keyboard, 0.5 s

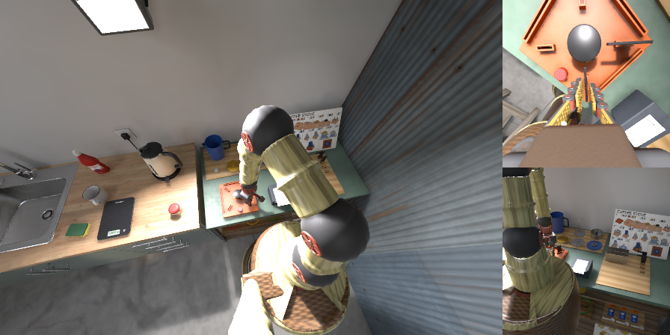R -9 958 323, 1 100 -1, 55 0 84, 14. Base. Camera 1895, 0 87 50, 100 0 0

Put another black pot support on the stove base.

> d5 r77 w3 z6
